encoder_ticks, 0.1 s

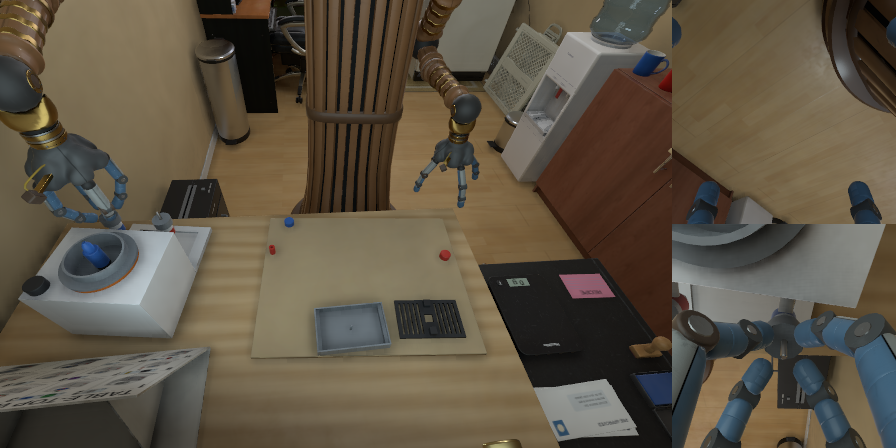R joints 86 83 -103 101 80 -79 146, 550 -606 963, 0 0 -100, -63 -78 0, 31, tips 0 -25 178, 25 0 179, 0 26 179, -26 -2 179. L joints 0 -46 9 138 0 -92 95, 201 322 752, 0 11 -99, 20 -97 -10, 195, tips 0 110 179, 110 0 179, 0 -110 179, -110 0 179. Torso joints 422. Base. Camera 1036 -111 1492, -65 4 -76, 1 100 4
3026,2994,873,3197,2962,1154,3706,31,0,-25,178,25,0,179,0,26,179,-26,-2,179,2053,1529,2146,3613,2050,1005,3132,195,0,110,179,110,0,179,0,-110,179,-110,0,179,422,0,0,2048

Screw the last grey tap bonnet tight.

3024,3005,864,3197,2971,1165,3446,35,0,-27,178,27,0,179,0,27,179,-27,-1,179,2053,1529,2146,3614,2050,1004,3132,195,0,110,179,110,0,179,0,-110,179,-110,0,179,421,0,0,2048
